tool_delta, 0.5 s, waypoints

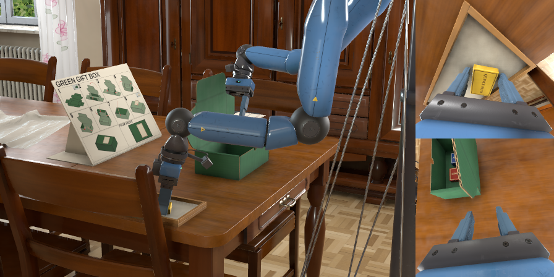R 90 513 2228, -22 84 -50, -92 0 40, 50. L -116 611 1599, -21 98 1, -3 0 -100, 64. Base. Camera 636, 0 26 97, 100 0 0

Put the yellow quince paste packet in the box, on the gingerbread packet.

R500500500 L500500499500500500491 B500500500
